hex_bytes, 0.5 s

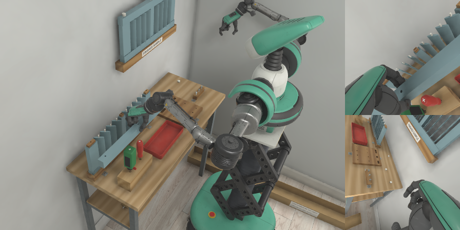R 389 974 1802, 0 100 1, -96 0 -26, 41, tips 16 9 116, 15 85 118, 6 43 74, -9 40 66, -21 39 59. L -93 1013 1016, -10 98 -18, 87 0 -50, 23, tips 15 -27 124, 23 -65 126, 6 -66 125, -10 -43 56, -22 -42 51. Base. Camera 1291, 4 68 74, 100 -6 0

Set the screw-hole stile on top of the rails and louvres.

800800800800800800949800800800800800800800800800800800800800800800A773037AC80F824801EA9800800800800800800800800800800800800800800800800800800
